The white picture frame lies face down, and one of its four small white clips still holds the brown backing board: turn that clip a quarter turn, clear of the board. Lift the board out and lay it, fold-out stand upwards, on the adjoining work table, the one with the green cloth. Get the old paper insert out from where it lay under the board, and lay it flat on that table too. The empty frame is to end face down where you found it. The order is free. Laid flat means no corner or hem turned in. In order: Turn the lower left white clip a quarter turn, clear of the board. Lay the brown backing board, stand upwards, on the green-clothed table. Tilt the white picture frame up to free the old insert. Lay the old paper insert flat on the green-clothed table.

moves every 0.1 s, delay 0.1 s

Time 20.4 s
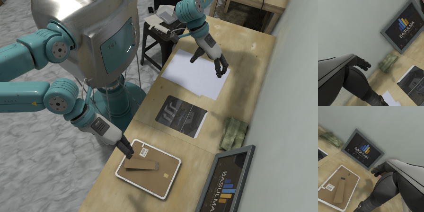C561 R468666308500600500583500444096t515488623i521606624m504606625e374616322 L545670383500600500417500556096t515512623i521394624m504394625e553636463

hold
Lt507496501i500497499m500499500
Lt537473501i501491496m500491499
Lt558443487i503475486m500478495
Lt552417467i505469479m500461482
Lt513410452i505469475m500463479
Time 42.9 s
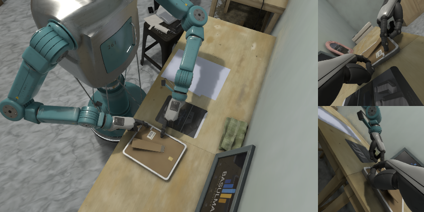C561 R474735347529596499596471498000t533578594i528610621m506540564e365694355 L512736353493597478529523593000t533422594i529384619m506460564e540677453

L500515501i500509504
L500515501i500507503
L500515502i500509504
L500516502i500511505
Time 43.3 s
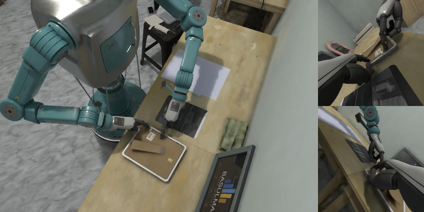C561 R474735347529596499596471498000t533578594i528610621m506540564e365694355 L512738353492597476529526592000t533422594i530379616m506460564e539679454

Li499515507
L500514502i499518508
Li499520509
Li499521509
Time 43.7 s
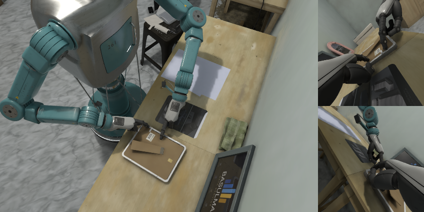C561 R474735347529596499596471498000t533578594i528610621m506540564e365694355 L512738353492596474528527592000t533422594i530378616m506460564e539679454

Li498523509
R500502496 L500515502i498524509
R498505492 L501517503i498525509
R498506491 L501518503i498526509
R499505494 L501519504i497528509
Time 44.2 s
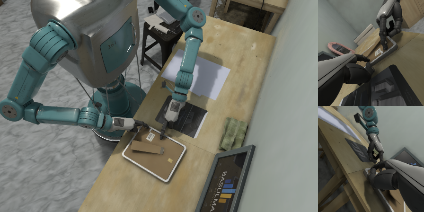C561 R473736345530596499595470498000t533578594i529610621m506540564e365692353 L512738352491596473528528592000t533422594i530380616m506460564e539679454

R501504496 L501520504i497529510
R503504496i499498501 Li497531510
R505504496 L501520504i497532510
R506504495i498498501 L501521504i497533510
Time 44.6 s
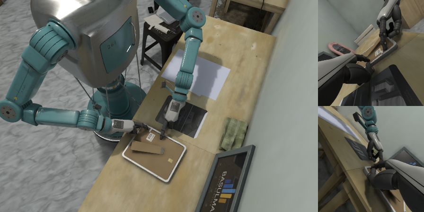C561 R473737344531595499595469498000t533578594i531611621m506540564e365692352 L512738352491596472528529592000t533422594i530381617m506460564e539679454

R506504494 Li497534509
R506504494i497499501 Li496534509
R506504494i496500501 Li496536509
R507505493 Li496537509
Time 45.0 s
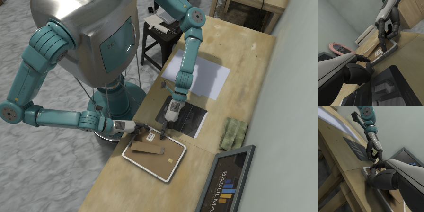C561 R475736343532595500595468499000t533578594i532607622m506540564e367693350 L512738352491596472528530591000t533422594i529382618m506460564e539680454

R507505493i495502500
R507505493 Li499538509
R508505492
R508505492i494504499 Li500538508
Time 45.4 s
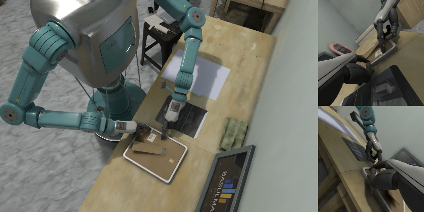C561 R477736343532595500595468499000t533578594i532605623m506540564e369693349 L512738352491595472527530592000t533422594i526383618m506460564e538680454

R507505492i494507498 Li500538508
R505505493i492508497 Li500539508
R504504493i491509497
Ri493510496
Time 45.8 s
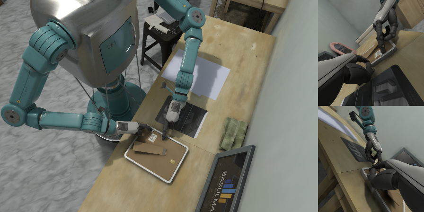C561 R478736342532595501595468500000t533578594i532604623m506540564e369693348 L513738351491595472526530592000t533422594i525384618m506460564e538680454

Ri492509497 Li501539507
Ri492510496 Li502540507
Ri491511496
R505504493
R506503491i490511496 Li502538507
R508503490 Li503538507
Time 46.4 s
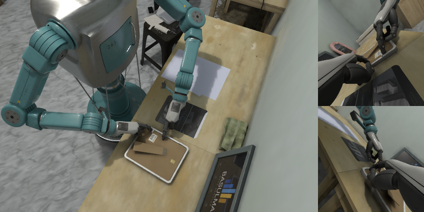C561 R478736342531595500595469500000t533578594i532605622m506540564e370694348 L513738351491595472526530592000t533422594i526385619m506460564e538680454

R508503489i489512496
R508503488
R509503487i488513495 L496524509
R509503487i488515494 Li504538507
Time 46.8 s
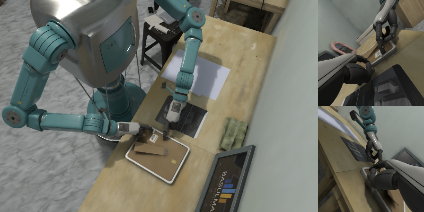C561 R480736341531595501595469501000t533578594i532604623m506540564e371694346 L514738351492596472525530592000t533422594i525385619m506460564e538680454

R509504487i487516494
R510503486 Li506539507
R506502494i501500500
R503501496i505492504 Li501537507
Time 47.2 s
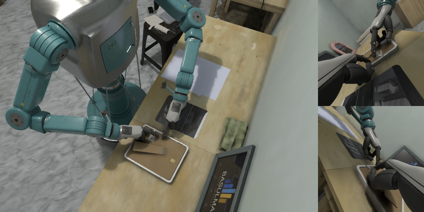C561 R483736337530595499595470499000t533578594i520620617m506540564e374696346 L513738351491595471526530592000t533422594i531386619m506460564e539680454

R501503498i506491504
R501504499i506494503
Ri502496501
Ri503496501 L498523507
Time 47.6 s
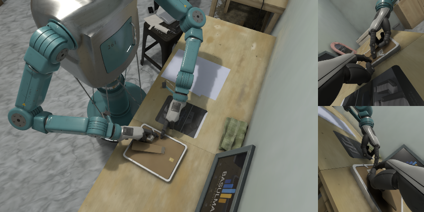C561 R483737337530595499595470497000t533578594i527613620m506540564e375696346 L513737351490595471526530592000t533422594i534387619m506460564e539680454

Ri503496501 Li497535507
Ri504495502 Li496535507
L498524508
R500502500i503495502 Li495535507
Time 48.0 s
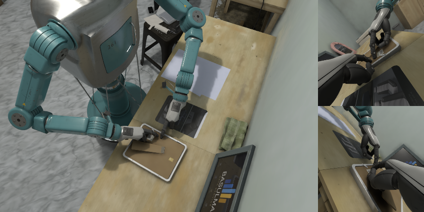C561 R483737336530595499595470497000t533578594i529612620m506540564e375696346 L513737351490595471526530592000t533422594i534388620m506460564e539679454

R499499500i502494502 Li495535507
R497495500 Li495535507
R493494501i501495502 L499524507i495535507
R489495502i500499501 Li494535506
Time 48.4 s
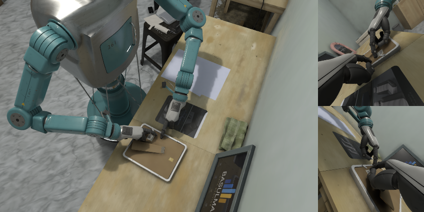C561 R481735337530596499595470497000t533578594i531607622m506540564e373695346 L512737351490595471527530592000t533422594i533388620m506460564e539679454

R487498505i499503499
R488502507i498503499 L500524507i494535506
R491505508
R495506506 L501524507i495535506
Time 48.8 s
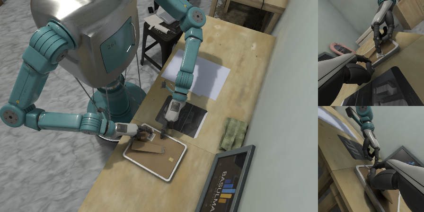C561 R476735340530596499596470498000t533578594i529609622m506540564e368692348 L512737351490595471527530591000t533422594i530388620m506460564e539679454

R499505503 Li495535506
Ri500501500
hold
L502523507
hold
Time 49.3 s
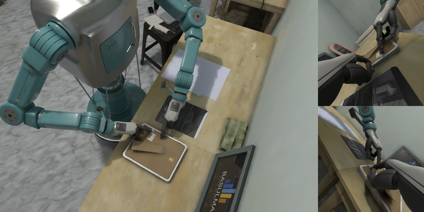C561 R476736341530596499595470498000t533578594i529610622m506540564e368693349 L512737352490595471528530591000t533422594i529388620m506460564e539679454

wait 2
R501502499
R501502498
R501502498
hold
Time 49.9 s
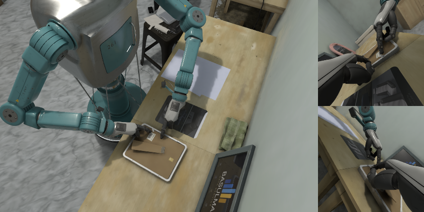C561 R476736341530595499595470498000t533578594i529610622m506540564e368693349 L512737352491595472528530591000t533422594i529388620m506460564e539679454

hold
R501502499i500500499
R501503499
R502503500
R505503501
R507503501i499499501
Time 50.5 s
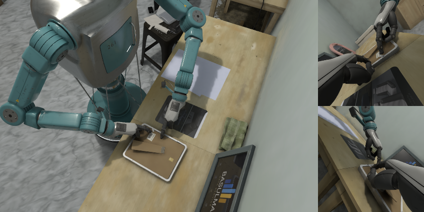C561 R476736341530595499595470498000t533578594i529610621m506540564e368693349 L512737352491595472528530591000t533422594i529388621m506460564e539679454

R508504502i499498501 Li497535506
R508504502
R508505502i501501500
R508505502i502503499
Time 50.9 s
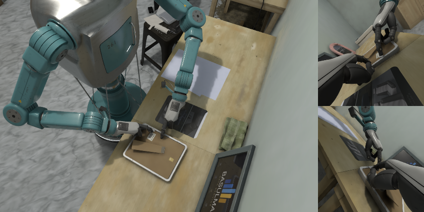C561 R479736342531595499595469498000t533578594i527606622m506540564e371696350 L512737352491595472528530591000t533422594i528389621m506460564e539679454

R508505503i502504499 L501524506
R509505504i502505499
R508504505i503504499
R506504506i503504499 Li498534505
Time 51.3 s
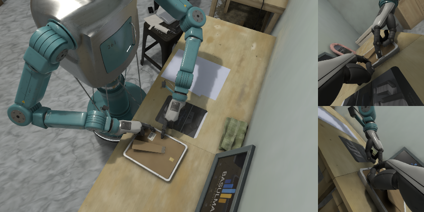C561 R482736343531595499595469497000t533578594i526606623m506540564e373698351 L512737352491595471527530591000t533422594i528390621m506460564e539679454

R506505508i505506498
R506505507i505507498 Li499533505
R504504505i506508497 L500525506
L500524505
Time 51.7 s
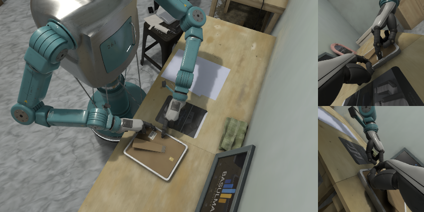C561 R483736345531595498595469496000t533578594i524605623m506540564e374700353 L512736352491595471527531591000t533422594i528393622m506460564e539679455

hold
Ri508510496 Li499529504
Ri508510496 L499524506
Ri509511496 Li499527504
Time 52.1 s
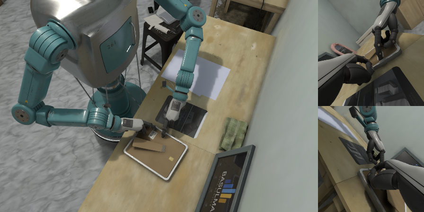C561 R483736345531595498595469496000t533578594i525607622m506540564e374700353 L513736352490595471527530591000t533422594i528394623m506460564e539679455

Ri509511495
Ri510510495 Li500526504
Ri510509495 L498523505i500525504
Li500524504
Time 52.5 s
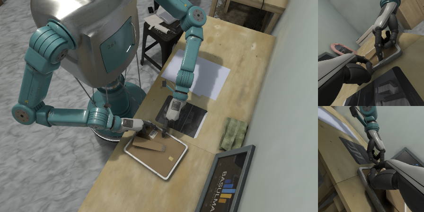C561 R483736345530595498595470496000t533578594i528610621m506540564e374700353 L513736352491595471527530591000t533422594i528395623m506460564e539679455

Li500523504
hold
L498523505i500521504
Li500520504
R501499499i507507496 L498518505i500519504
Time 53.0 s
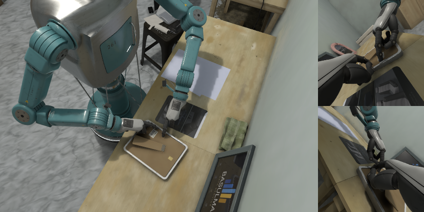C561 R483736345530595498595470496000t533578594i530611621m506540564e374700353 L513736352491595472527530592000t533422594i529395623m506460564e540679455

R498494495 L498513504
R497485492 L498508503
R495479489500500501500i496497502 L498505504
R492480478500504500500i493494504 L499504504i499517503
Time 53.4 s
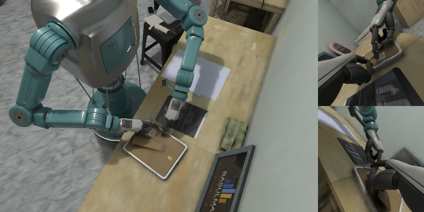C561 R481731342529596499596471497000t533578594i536617618m506540564e373697349 L512734353492597475528526592000t533422594i529399625m506460564e540678454

R488484467500509500500i493493504 L500503503i499514502
R485487457500512500500 L500503502i498511501
R484488453500514501500 L501503502i498508501
R483489451500515500500 L501499502i498505501
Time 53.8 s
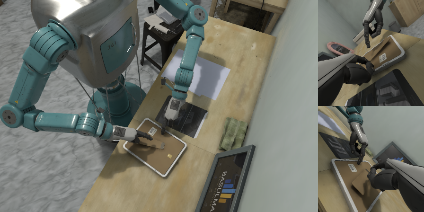C561 R475724325529596495594471482000t533578594i529610622m506540564e369691346 L512733353493597478529523593000t533422594i529405625m506460564e540676454

R483489451500515500500e495495499 L501495502i498503500
R484489453500514500500e498497498 L501487501i499500500
R486489457499513500500e500498497 L501480500i500493499
R488492466499510501500e501498497 L500480500i501488498
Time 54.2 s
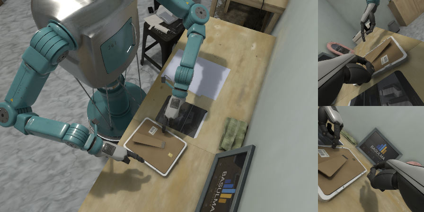C561 R469719305527596489588470463000t533578594i529610622m506540564e367689344 L513728354494598480529521593000t533422594i527405626m506460564e542674454

R492495477500507501500 L500485500i501489497
R496498488500504500500 L500492500i501492497
Li501493497
hold
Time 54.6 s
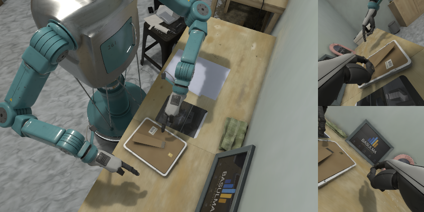C561 R466718299526596487585471457000t533578594i529610622m506540564e367689344 L513724354494598480529521593000t533422594i529393622m506460564e543671454

R500500500
hold
Lt500504505i498500500
Lt498523521i494501501m500499502
Lt492552531i491503502m500499505
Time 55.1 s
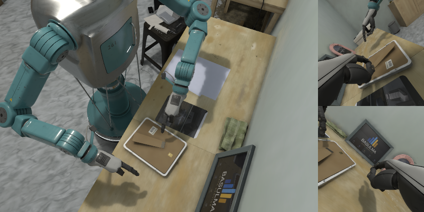C561 R466718298526596487585471457000t533578594i529610622m506540564e367689344 L513724354494598480529521593000t533427600i527390621m506460564e543671454

Lt486576525i490504502m500497508
Lt487563513i492503502m501498507
Lt489545499i495502501m500498505
Lt494522496m500499503
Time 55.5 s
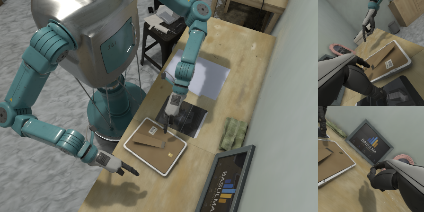C561 R466718299526596487585471457000t533578594i529610622m506540564e367689344 L512724354494598480529521593060t519501626i516393623m506457573e543671454

Lt496512497
Lt498500500i499502501
L497501496501500500500t499492501i499507502
L493501491502500499500t500487501i500511502
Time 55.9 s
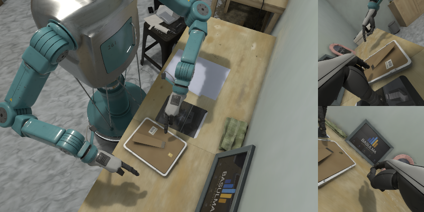C561 R466718299526596487585471457000t533578594i529610622m506540564e367689344 L512724353494598481529520594066t515508624i515396624m506457574e543671453

R500501500 L488503483504499499500t500489500i500513501
L484504477506498498500t500491496i500512496
L480505473507498498500t500491490i500510491
L479505472507498498500t501488483i501511484e476492461
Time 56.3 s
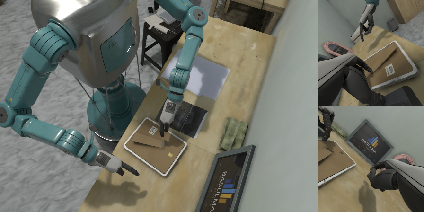C561 R466718299526596487585471457000t533578594i529610622m506540564e368689344 L506726344496599488528512595043t515493622i515413622m506457574e536671441

L480505472507498498500t501491485i501510485
L481504473507498498500t500496491i500503492
L484503478505499498500t500497496i500503496
L489502484503499498500t500497500i500502500m500500499
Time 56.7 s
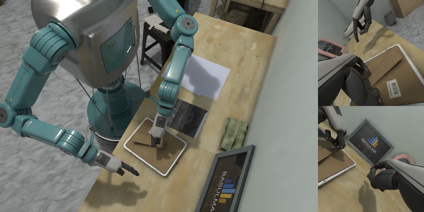C561 R466718299526596487585471457000t533578594i529610622m506540564e368689344 L498727334499600498526502597030t516485607i516422608m506457574e524668426

L494502491502499499500t500499499i500500499m500499500
Lt500499500i500501500
Lt500500499m500500501
hold
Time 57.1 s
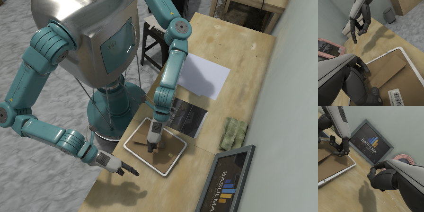C561 R466718299526596487585471457000t533578594i529610622m506540564e367689344 L496728332500600500525500597028t516483607i516423608m506456574e520667423

hold
Rt500496505i499500500
Rt498479519i495499501m500500503
Rt491446532i491497502m500501505
Rt488429527i490496502m501502509
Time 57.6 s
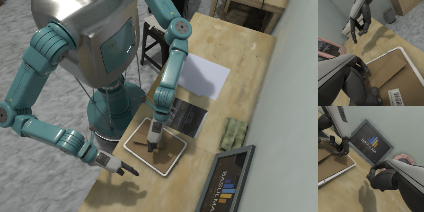C561 R466718299526596487585471457000t533568605i526610622m506540565e367689344 L496728332500600500525500597028t516483606i516424608m506457575e520667423

Rt486431512i492496502
Rt489455499i495498501m500502505
Rt492476495m500502503
hold
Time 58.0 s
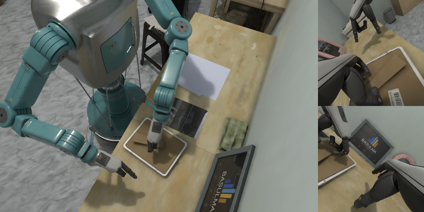C561 R466718299526596487585471457064t518495625i516606624m506543573e367689344 L496728332500600500525500597028t516483606i516424608m506457575e520667423

Rt498495498m500501501
L500504500
Rt500499500 L500510500
L500514500
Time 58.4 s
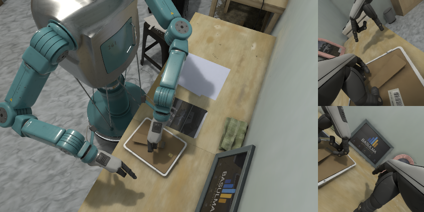C561 R466718299526596487585471457072t515488623i516606624m506544575e367689344 L496729332500600500525500597028t516483606i516424608m506457575e520668423

L500514500
L500510501
L500505501
hold
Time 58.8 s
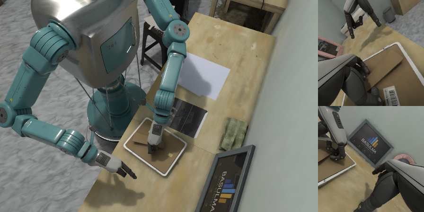C561 R466718299526596487585471457072t515488623i516606624m506544575e367689344 L496734332500600500525500597028t516483606i516424608m506457575e518671424

Li500501500
Lt501495500i501505500
hold
Li501505500
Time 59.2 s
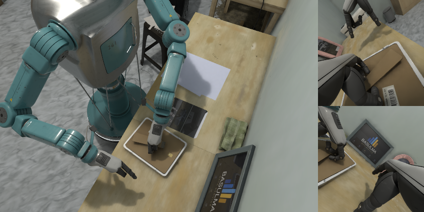C561 R466718299526596487585471457072t515488623i516606624m506544575e367689344 L496734332500600500525500597023t517480606i517428608m506457575e518671424

Li500505500
Lt500499500i500505500
Lt500499500i500500499
Lt499501500i500501500
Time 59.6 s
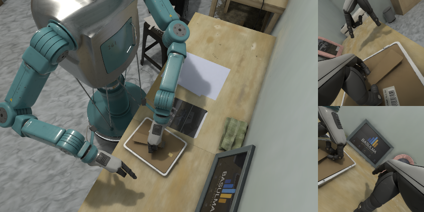C561 R466718299526596487585471457072t515488623i516606624m506544575e367689344 L496734332500600500525500597019t517478607i517431608m506457575e518671424

Lt500498499i501504498m500500498
Lt500495498i501507497m500500497
Lt500493498i501508497m500500497
Lm500500497
Li501506499m500500497
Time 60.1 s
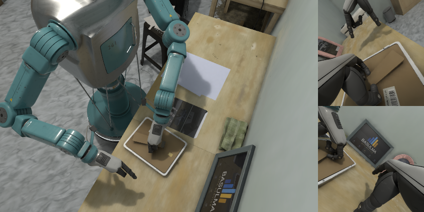C561 R466718299526596487585471457072t515488623i516606624m506544575e367689344 L496734332500600500525500597016t517476606i517433607m506457571e518671424

Lt500498500i500503499m500500497
Lm500500497
hold
L500498499
L500494499
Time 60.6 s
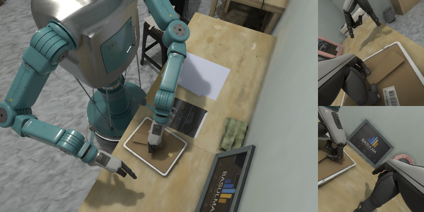C561 R466718299526596487585471457072t515488623i516606624m506544575e367689344 L496734332500600500525500597016t517475606i517432608m506456568e518670423

L500488500
L500482500
L500476500
L500470500e510483500
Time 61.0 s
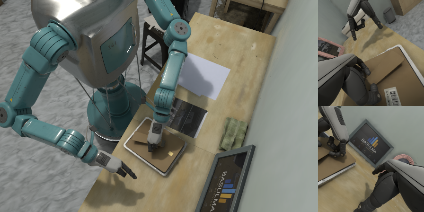C561 R466718299526596487585471457072t515488623i516606624m506544575e367689344 L496728332500600500525500597016t517475607i517432608m506457567e521667424

L500467500e510480499
L500466500
L500470500
L500477500
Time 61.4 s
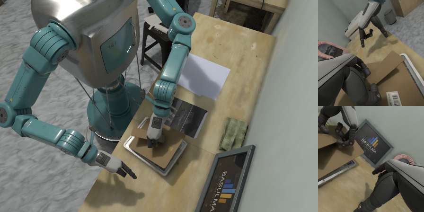C561 R466718299526596487585471457072t515488623i516606624m506544575e367689344 L496714332500600500525500597016t517475607i517432608m506457567e524660424

L499484500
hold
L500498500
hold
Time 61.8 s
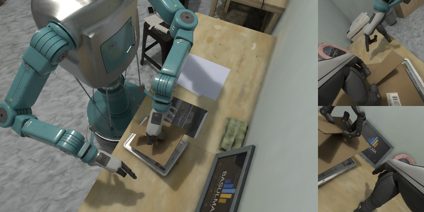C561 R466718299526596487585471457072t515488623i516606624m506544575e367689344 L496709332500600500525500597016t517475607i517432608m506457567e525658423

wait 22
Ri499497501 L500499501500501500500
Rt500506502i499488502 L503499507
Rt500511502i499483499 L507499515500502500500
Rt500511501i500485497 L513498527500504500500
